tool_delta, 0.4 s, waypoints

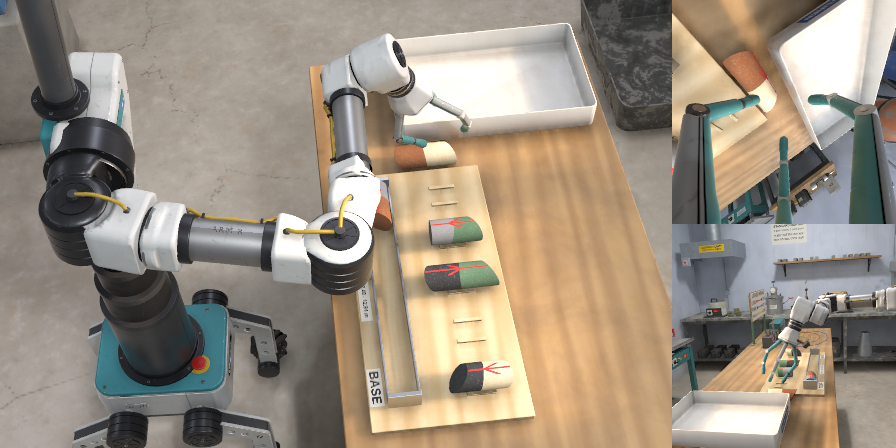R 126 1325 1204, 39 87 30, 71 -49 51, 83, tips 0 -48 200, 41 24 200, -41 23 199. Camera 2228, -5 80 59, 100 6 0

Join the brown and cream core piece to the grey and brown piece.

R496461495553507504499t500500500i500500500m501501501
